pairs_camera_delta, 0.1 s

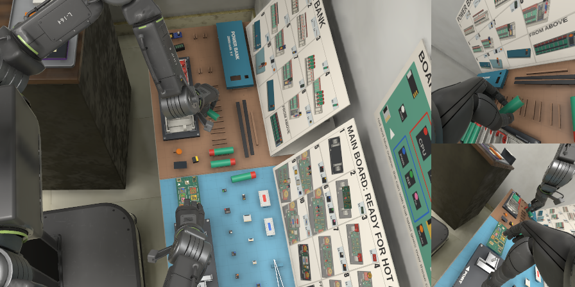R -72 198 1228, -1 40 92, -7 -92 40, 81, tips 13 -10 103, 18 89 104, 3 90 105, -11 90 102, -24 88 86. L -20 -88 1369, -2 40 92, -56 75 -34, 6, tips 13 -25 104, 15 -50 106, 5 -38 53, -9 -35 47, -18 -35 43. Base. Camera 2140, 1 -40 -92

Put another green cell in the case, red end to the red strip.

R: position x=+0 y=-1 z=+0 rotation rx=-0.1 ry=+0.0 rz=+0.0 index index_x=+0 index_y=+0 index_z=+0 | L: position x=-17 y=-13 z=+6 rotation rx=-1.0 ry=+10.2 rz=+22.8 grip=-6 thumb thumb_x=+2 thumb_y=-15 thumb_z=-5 index index_x=+1 index_y=+14 index_z=-5 middle middle_x=+0 middle_y=+0 middle_z=+0 ring ring_x=+0 ring_y=+0 ring_z=+0 little little_x=+0 little_y=+0 little_z=+0 | base forward=+0 left=+0 turn_left=+0.0
